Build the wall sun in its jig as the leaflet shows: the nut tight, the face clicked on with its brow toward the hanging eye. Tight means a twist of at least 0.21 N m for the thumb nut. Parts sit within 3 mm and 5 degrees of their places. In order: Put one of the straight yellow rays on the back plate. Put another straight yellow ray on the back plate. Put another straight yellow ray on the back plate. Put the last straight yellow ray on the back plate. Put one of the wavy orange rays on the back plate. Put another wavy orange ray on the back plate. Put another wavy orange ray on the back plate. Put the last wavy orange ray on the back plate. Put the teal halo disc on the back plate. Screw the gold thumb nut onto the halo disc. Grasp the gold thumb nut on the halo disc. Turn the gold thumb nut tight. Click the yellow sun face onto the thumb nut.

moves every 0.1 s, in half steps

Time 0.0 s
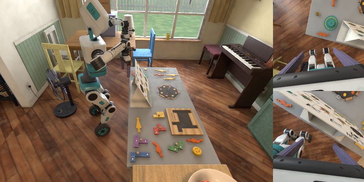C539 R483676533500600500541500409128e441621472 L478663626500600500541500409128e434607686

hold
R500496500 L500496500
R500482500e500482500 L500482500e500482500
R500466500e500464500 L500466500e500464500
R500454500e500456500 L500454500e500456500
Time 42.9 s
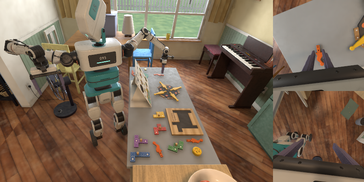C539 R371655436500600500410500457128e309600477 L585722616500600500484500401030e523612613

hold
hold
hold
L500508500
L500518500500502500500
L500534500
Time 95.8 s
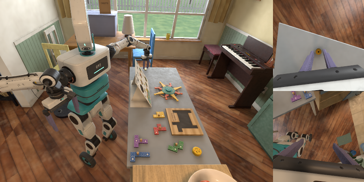C539 R416655377500600500451500413128e342601374 L538729646500600500589500545040e487628601

L500530500
L500518500
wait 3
L500500500500500500460
hold
hold
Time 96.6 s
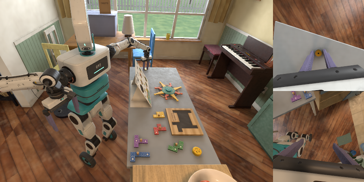C539 R416655377500600500451500413128e342601374 L538732646500600500589500545040e489630600

hold
hold
hold
hold
hold
L500490500
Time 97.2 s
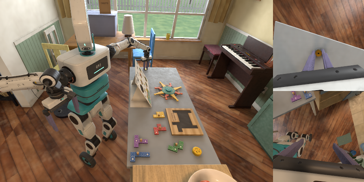C539 R416655377500600500451500413128e342601374 L538732646500600500589500545027e489630600

L501474498
L506456484
L516436463498498500500
L532438437498496500500
L544462411500494500500
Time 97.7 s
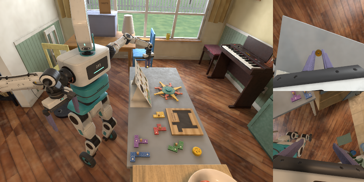C539 R416655377500600500451500413128e342601374 L544718635500600500588500547027e482624604

L553486395500492500500
L557496387498492500500
L556500385498492500500
L556500385500492498500
L556500385500492498500
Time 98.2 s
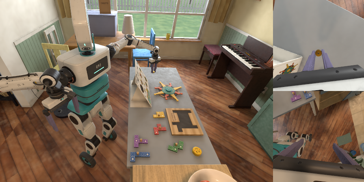C539 R416655377500600500451500413128e342601374 L559717604500600501584499554027e487625601

L557500387498492500500
L555502388498492500500e556528466
L555500388500492500500e558522459
L555500388500494498500e560522452
L557500387500494498500e562522444
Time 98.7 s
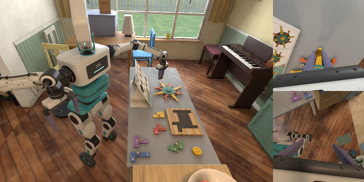C539 R416655377500600500451500413128e342600374 L575717572500600500580500560027e502633591

L557500387500492500500e562520433
L557500387500492500500
L553500395500494498500
L547500406500494498500
L534506430
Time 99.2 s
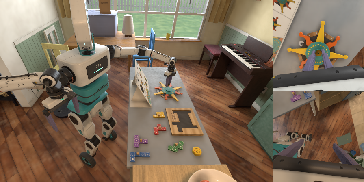C539 R416655376500600500451500413128e342600374 L589717543500600500576500565027e518638569

L521514460500498498500
L510514483
L503508495
L500502498500500500500
hold
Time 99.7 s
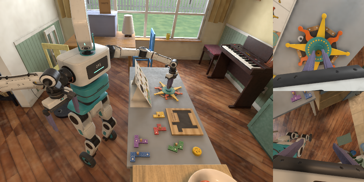C539 R416655377500600500451500413128e342600374 L591720539500600500575500566027e520640564

hold
L498502500
L498506500
L498510500
L500510500
L500510500
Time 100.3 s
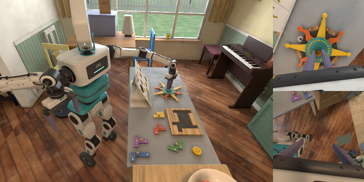C539 R416655377500600500451500413128e342600374 L591722539500600500575500566027e520640564

L500510500
L500506500
hold
hold
L500500500500548502500
